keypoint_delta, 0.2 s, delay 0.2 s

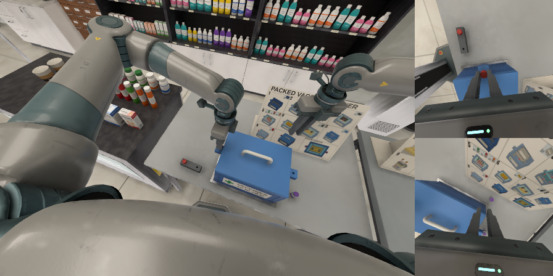R 359 466 323, 0 100 0, 100 0 -2, 18. L 54 513 292, 0 100 0, 37 0 93, 20. Base. Camera 692, 0 85 53, 100 0 0

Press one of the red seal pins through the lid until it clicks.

R500500500 L499521500495500482509501519 B500500500
